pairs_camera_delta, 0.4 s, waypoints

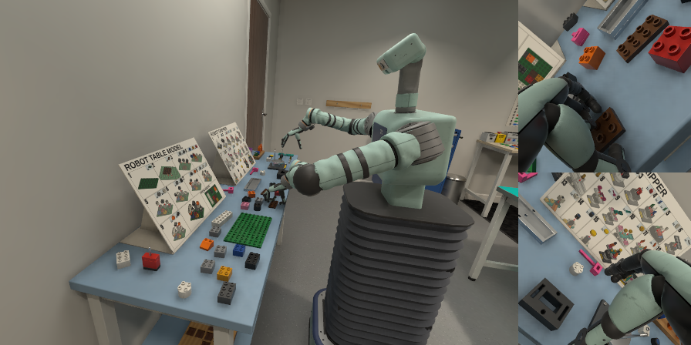R 182 -145 1337, -5 94 34, -98 -12 19, 81, tips 13 -10 103, 18 89 104, 3 90 105. L 67 140 1067, -4 94 33, 96 13 -25, 28, tips 13 -11 90, 13 -67 91, 6 -37 62. Base. Camera 483, 5 -94 -33

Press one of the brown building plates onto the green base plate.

R: position x=+0 y=+0 z=-1 thumb thumb_x=+0 thumb_y=+0 thumb_z=+0 index index_x=+0 index_y=+0 index_z=+0 middle middle_x=+0 middle_y=+0 middle_z=+0 | L: position x=+0 y=+0 z=+0 rotation rx=+0.3 ry=+0.0 rz=+0.2 grip=-6 thumb thumb_x=+0 thumb_y=-4 thumb_z=+0 index index_x=+0 index_y=+5 index_z=+0 middle middle_x=+0 middle_y=+0 middle_z=+0 | base forward=-1 left=+0 turn_left=+0.0
